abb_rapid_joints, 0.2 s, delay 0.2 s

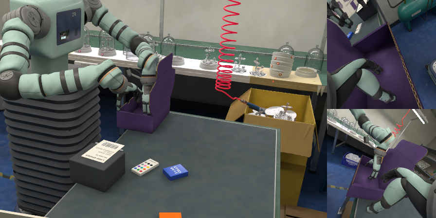R joints 31 57 -21 99 123 -80 -11, 452 -228 950, -13 26 -96, 46 87 17, 71, tips 12 -2 104, 18 81 106, 3 81 105. L joints 63 14 -59 76 82 -89 30, 456 -59 855, -16 28 -95, -44 84 32, 64, tips 13 -1 105, 17 -78 105, 4 -77 105. Torso joints 281. Base. Camera 899 -1274 1416, -26 88 -39, 95 30 4
T_ROB_R: MoveAbsJ [30.7,57.4,-21.0,99.4,122.8,-80.3,-11.1], vmax, fine, tool0;
T_ROB_R: g_MoveTo 71.2;
T_ROB_R: Set_thumb [12.3,-2.5,104.4];
T_ROB_R: Set_index [17.9,81.4,105.5];
T_ROB_R: Set_middle [2.9,81.2,105.3];
T_ROB_L: MoveAbsJ [62.7,13.8,-59.0,76.4,81.5,-89.4,30.4], vmax, fine, tool0;
T_ROB_L: g_MoveTo 63.9;
T_ROB_L: Set_thumb [13.0,-1.0,104.8];
T_ROB_L: Set_index [17.3,-77.7,105.1];
T_ROB_L: Set_middle [3.6,-77.5,105.2];
Set_torso [281.0];
Set_base [0.0,0.0,0.0];

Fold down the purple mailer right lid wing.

T_ROB_R: MoveAbsJ [27.0,58.1,-16.7,95.9,129.2,-75.6,-7.1], vmax, fine, tool0;
T_ROB_R: g_MoveTo 71.9;
T_ROB_R: Set_thumb [12.4,-2.9,104.4];
T_ROB_R: Set_index [17.9,82.0,105.4];
T_ROB_R: Set_middle [3.0,81.7,105.2];
T_ROB_L: MoveAbsJ [62.7,13.5,-59.6,75.1,81.7,-90.0,30.1], vmax, fine, tool0;
T_ROB_L: g_MoveTo 64.3;
T_ROB_L: Set_thumb [13.1,-0.9,104.7];
T_ROB_L: Set_index [16.7,-75.0,105.5];
T_ROB_L: Set_middle [3.8,-79.4,106.0];
Set_base [0.0,-0.1,0.0];
